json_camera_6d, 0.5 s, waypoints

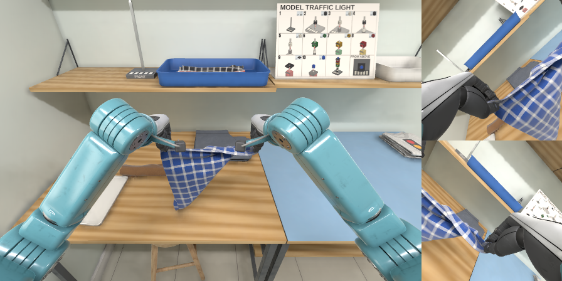R 121 17 518, 0 62 78, -1 -78 62, 0, tips 13 41 125, 20 50 125, 4 49 125. L -124 16 516, 0 62 79, 0 79 -62, 0, tips 15 -43 123, 21 -54 125, 4 -54 124. Base. Head 0 34. Camera 1399, 0 -83 -56
{"right": {"position": [0.121, 0.017, 0.518], "rotation": [-1.000, 0.006, -0.005, -0.007, -0.783, 0.622], "gripper": 0.000, "thumb": [0.013, 0.041, 0.125], "index": [0.020, 0.050, 0.125], "middle": [0.004, 0.049, 0.125]}, "left": {"position": [-0.124, 0.016, 0.516], "rotation": [1.000, -0.001, 0.004, 0.003, 0.787, -0.617], "gripper": 0.000, "thumb": [0.015, -0.043, 0.123], "index": [0.021, -0.054, 0.125], "middle": [0.004, -0.054, 0.124]}, "base": [0.000, 0.000, 0.000], "head": [0.001, 0.600]}

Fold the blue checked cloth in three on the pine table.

{"right": {"position": [0.122, -0.022, 0.492], "rotation": [-1.000, 0.006, -0.003, -0.007, -0.783, 0.622], "gripper": 0.000, "thumb": [0.016, 0.058, 0.119], "index": [0.020, 0.040, 0.121], "middle": [0.004, 0.044, 0.123]}, "left": {"position": [-0.125, -0.023, 0.490], "rotation": [1.000, -0.002, 0.004, 0.004, 0.788, -0.615], "gripper": 0.000, "thumb": [0.017, -0.052, 0.119], "index": [0.021, -0.046, 0.122], "middle": [0.004, -0.052, 0.123]}, "base": [0.000, 0.000, 0.000], "head": [0.003, 0.600]}
